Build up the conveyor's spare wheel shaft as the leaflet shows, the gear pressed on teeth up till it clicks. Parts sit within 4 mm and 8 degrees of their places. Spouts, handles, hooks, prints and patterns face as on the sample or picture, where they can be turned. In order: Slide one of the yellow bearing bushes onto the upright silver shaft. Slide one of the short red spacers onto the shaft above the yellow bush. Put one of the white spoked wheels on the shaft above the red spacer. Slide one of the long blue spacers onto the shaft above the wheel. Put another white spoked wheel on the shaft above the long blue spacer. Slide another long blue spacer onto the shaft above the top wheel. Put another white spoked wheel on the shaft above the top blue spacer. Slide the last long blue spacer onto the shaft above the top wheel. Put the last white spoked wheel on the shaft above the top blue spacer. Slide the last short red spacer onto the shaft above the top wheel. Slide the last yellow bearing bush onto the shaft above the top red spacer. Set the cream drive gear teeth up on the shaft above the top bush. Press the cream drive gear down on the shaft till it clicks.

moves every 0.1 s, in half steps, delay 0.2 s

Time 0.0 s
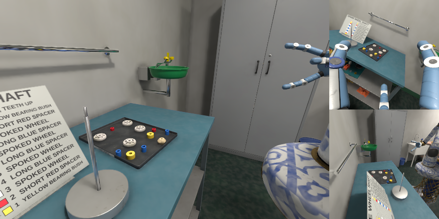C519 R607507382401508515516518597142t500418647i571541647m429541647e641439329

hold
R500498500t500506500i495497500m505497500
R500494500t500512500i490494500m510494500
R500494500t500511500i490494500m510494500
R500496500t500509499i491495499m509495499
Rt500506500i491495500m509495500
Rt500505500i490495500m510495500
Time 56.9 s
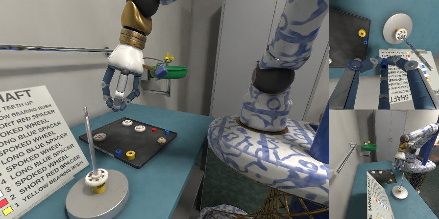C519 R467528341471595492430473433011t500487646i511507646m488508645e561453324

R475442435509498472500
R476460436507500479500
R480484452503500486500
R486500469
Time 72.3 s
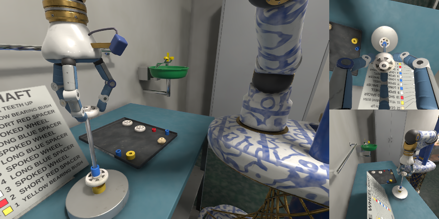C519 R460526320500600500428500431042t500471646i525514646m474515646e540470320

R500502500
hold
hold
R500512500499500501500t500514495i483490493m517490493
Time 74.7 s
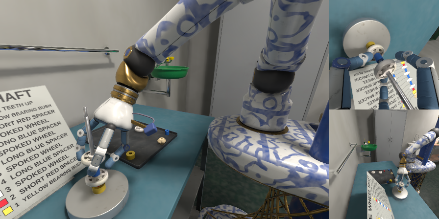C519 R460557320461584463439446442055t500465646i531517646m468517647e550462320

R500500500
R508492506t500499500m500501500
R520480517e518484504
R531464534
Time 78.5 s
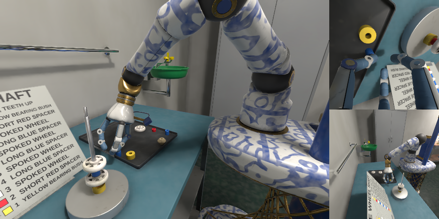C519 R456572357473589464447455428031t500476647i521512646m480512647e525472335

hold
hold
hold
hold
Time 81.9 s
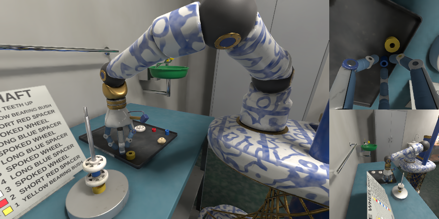C519 R461578365500600500435500424027t500478647i518511647m481511646e524486325

R500500500t500503500i498499500m502499500
Rt500505500i496498500m504498500
Rt500505500
Rt500505500i496497500m504498500
Rt500505500i496497500m504498500
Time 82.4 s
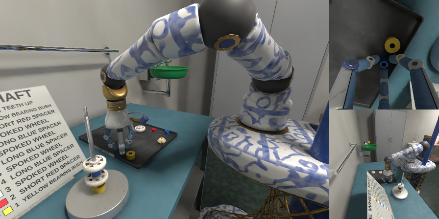C519 R461578365500600500435500424024t500481647i517510647m482510646e524486325

Rt500505500i496497500m504498500
Rt500501500i499500500m501499500
Rt500506497i492496495m507495496
Rt500511493i484491490m514491491
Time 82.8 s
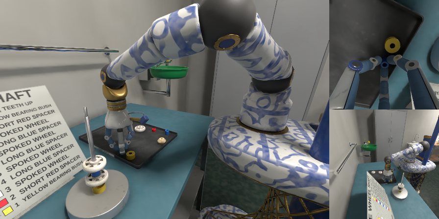C519 R461578365500600500435500424015t500486647i514508647m486509647e524486325

Rt500516491i479488486m520488487
Ri481489488m519489488
R500492500
R500482500
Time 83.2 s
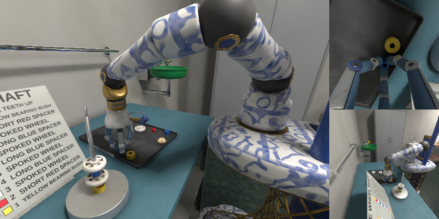C519 R461578365500600500435500424011t500488646i512507646m487507646e524486325

R501468501m519490488
R501462501
R501474501
hold
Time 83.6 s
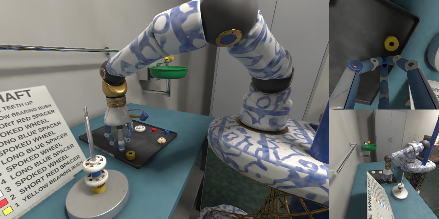C519 R461574365500600500435500424011t500488646i512507646m487507646e525484325

R500500500
hold
R500496497
R500478489500500503500
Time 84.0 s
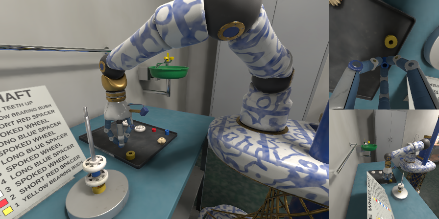C519 R461571365500600500435500424011t500488646i512506646m487508646e526482325

R500456480500502506500e526478486
R502432467497502517500e550460476
R503416455496502527500e572444473
R503410449493504532500e585436478
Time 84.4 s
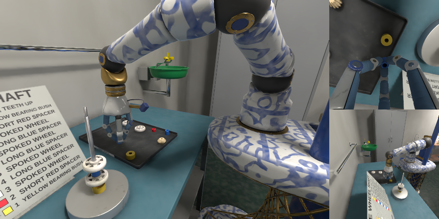C519 R461565362496600500434497425011t500488646i512506646m487508646e529479324

R503410449491504534500e586440482
R500408449491504525500e576450489
R500406446493504516500e559464495
R496406445496506499500e528482500
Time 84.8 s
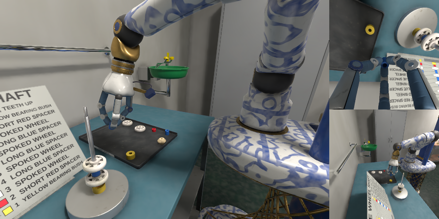C519 R461545351472596494436477427011t500488646i512506646m487508646e546466319

R495406443500506480500e494498506
R493410442504504467500e462510513
R493416439507504465500e441518520
R492432432507504468500i480491488
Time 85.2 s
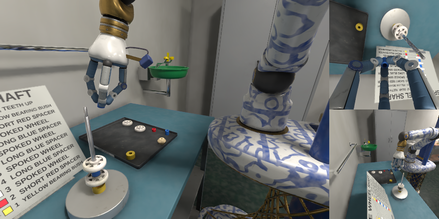C519 R461526340474596493433477430011t500488646i512506646m488508646e553462318

R493452428507504473500
R496476442504502484500
R499496462501500493500
R500502480
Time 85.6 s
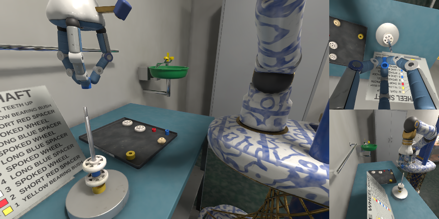C519 R460511324498600500428499431011t500488646i512507646m487508646e541466323

R500502492
hold
hold
hold
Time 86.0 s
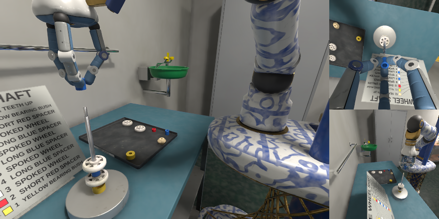C519 R460511320500600500428500431011t500488646i512507646m487508646e539468323

R499512501
R499524501
R500530500499500499500
R501532501
R501532501e504514484
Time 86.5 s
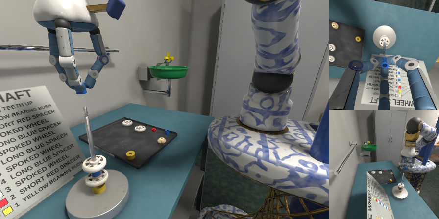C519 R460514320500600500428500431011t500488646i512507646m487508646e539468323

R500530500
R500526500
R500522500
R500516500
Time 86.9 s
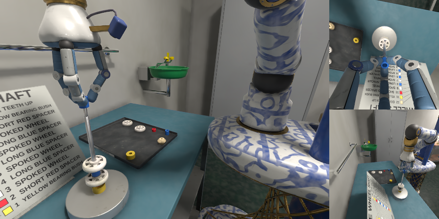C519 R460520320500600499428500431011t500488646i512507646m487508646e540471320

R500510500
R500504500
hold
hold
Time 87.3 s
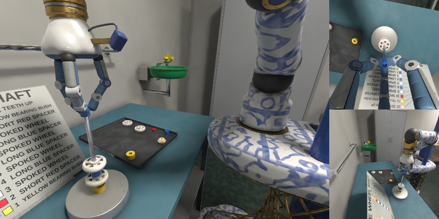C519 R460524320500600499428500431011t500488646i512507646m487508646e540471319

hold
R501500501
hold
R501502501
R501506501
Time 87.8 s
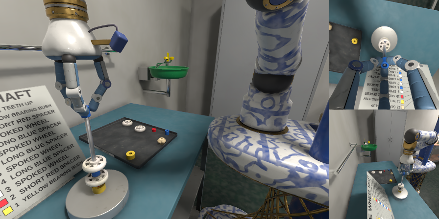C519 R460525320500600499428500431011t500488646i512507646m487508646e540472319

hold
R500502500
hold
hold
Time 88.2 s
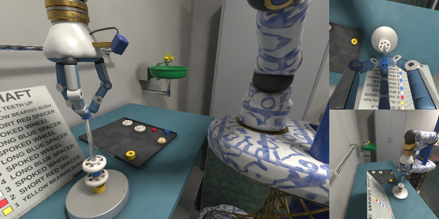C519 R460526320500600499428500431011t500488646i512507646m487508646e540472319

R501516499499500501500t500512494i482492490m516490490
R503532500497500503500t500509496i486495493m512492493
R501534501490500510500t500507497i488496495m510494495
R503530503483498520500t500505498i490497496m508495496e538484485
R506530503477500525500t500504498i492497496m507497497e545478486
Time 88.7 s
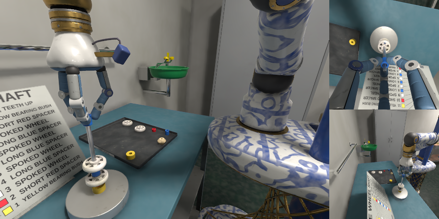C519 R460530320498600497428497431012t500487646i512507646m487507646e541472318

R506532500474500525500i493497496m506497497e544474493
R504532501474500525500t500503498i494497497m506498497
R504534501474500528500t500503499i495498498
R504534499474500528500i496498498m506498497
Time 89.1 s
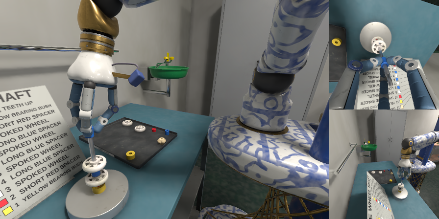C519 R460537320481596480430472434013t500487646i512508646m486508646e550468315

R504536499477500525500t500502499
R503542500483500517500i497498498m506498497e499496504
R501546499490500510500t500502499i498499499m505498498
R500540497t500501500i500499500m502499499
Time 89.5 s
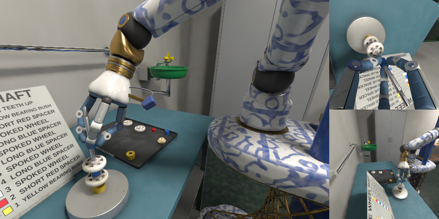C519 R461544321463586464438449441014t500487646i511508646m484509647e555461318

R500526497t500499500i501500500m500499500
Rt500498500i501501500m499500500
Rt500498500i502501500m499501500
R499498499t500496501i503502500m499501499
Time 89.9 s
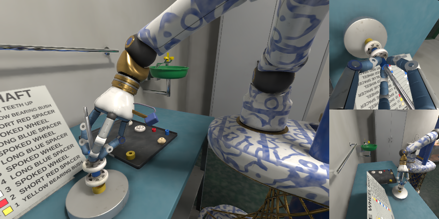C519 R461551321461584462439446442016t500486646i512508646m483510647e553463317

Rt500495501i503502500m498502499
Rt500495501
Rt500495501m499501500
Rm501499500
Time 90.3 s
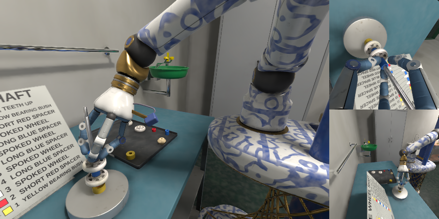C519 R461551320461584462439446442021t500484645i515509646m481511646e553463317

Rt500495501
R504496504t500489502i506503500m498501500
R515482516t500485501i511505500m492504500
R531466531t500485500i515508500m487507500
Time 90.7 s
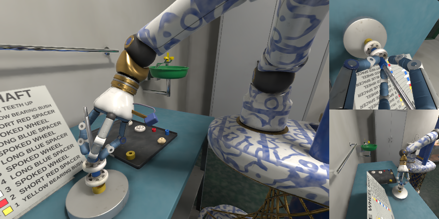C519 R461551320461584462439446442024t500480646i515510646m481511646e553463317

R542452548t500489499i513507500m488507500e532460524
R539454565500502500500t500494500e528462528
R522476585503504500500t500498500e503474528
R505500599507508501500e479490524
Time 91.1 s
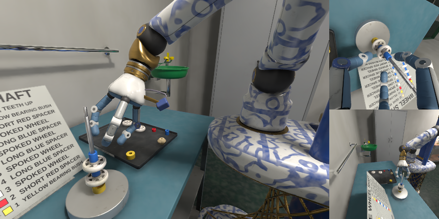C519 R468543329460584462439445443055t500463646i530518646m469517646e558457321

R495514603508514503500e469502514
R495522600514518503500e469510506
R495526600520522500500e472520494
R495526598524524496500e468530487
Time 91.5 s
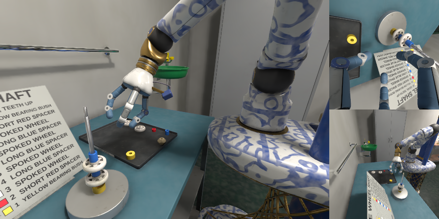C519 R469543350456585470436447445060t500462646i532519646m467519646e555454326

R495526595526524489500e462536484
R495526589523522480500e451542490
R497528588517520475500e439546501
R500530585511518472500e429548517
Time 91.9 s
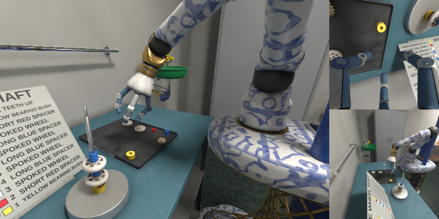C519 R468549372458590492424460449060t500462646i532519646m467519646e548459324

R502530585506518469500e422546532
R502532585502516467500e418546548
R505540588499514467500e416548563
R507548586496512470500e422552569
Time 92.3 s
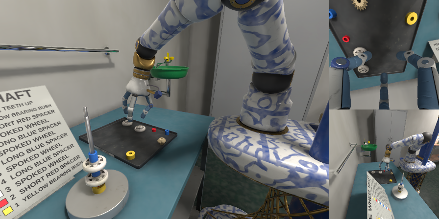C519 R468556391479598502411481458060t500462646i532519646m467519646e533469328

R508556571496508479500e436550563
R508556551497506486500e456542546
R506544528e473530527
R503530511
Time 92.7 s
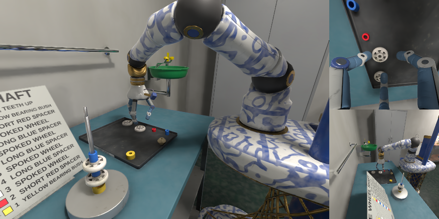C519 R470566406497600501407497465060t500462646i532519646m467519646e516480342

hold
R500502500500500500500
hold
hold
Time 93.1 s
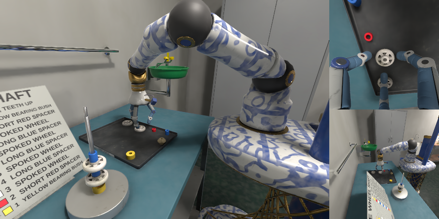C519 R471573410500600500406500466060t500462646i532519646m467519646e513484346

R499506499
R496514499
R494522500
R499528501
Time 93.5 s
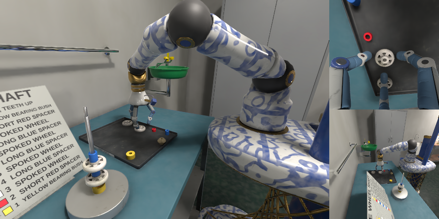C519 R471574410500600500406500466060t500462646i532519646m467519646e512484346

R500524500
R500516500
R500508500
hold
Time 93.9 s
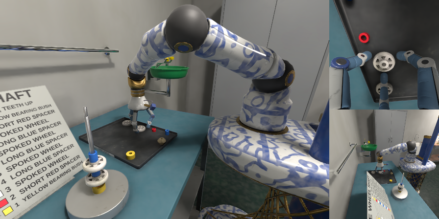C519 R470579410500600500406500466060t500462646i532519646m467519646e511487347

hold
Rt500503500i498499500m502499500
Rt500505500i496498500m504498500
hold
Rt500505500i497498500m504498500
